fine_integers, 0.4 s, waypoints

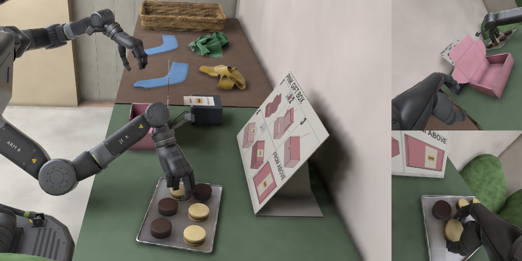R 642 -330 25, 0 0 -100, 47 -88 0, 50, tips 15 13 125, 24 78 125, 6 78 125, -10 40 61, -21 39 55. L 525 242 172, 27 -22 -94, -73 59 -34, 52, tips 15 -13 124, 24 -80 125, 7 -80 125, -10 -40 66, -21 -39 60. Base. Camera 517 -1250 760, 15 85 -50, 99 -14 6
64169,-33031,2541,30463,7615,60,5018,1526,1291,12462,2387,7811,12542,609,7806,12510,-963,4010,6083,-2074,3926,5511,52453,24175,17162,-12803,26648,-4741,5185,1483,-1338,12438,2378,-8009,12536,663,-8038,12539,-967,-4025,6643,-2144,-3871,5955,0,0,0

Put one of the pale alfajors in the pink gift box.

63439,-32924,7211,30470,7626,46,3576,1521,2078,12363,2343,7346,12509,610,7334,12401,-960,4104,5696,-2098,4022,5238,52496,24162,17140,-12797,26645,-4724,5215,1496,-1311,12439,2378,-8030,12462,686,-8002,12540,-969,-4029,6659,-2095,-3879,5975,-6,-15,-1
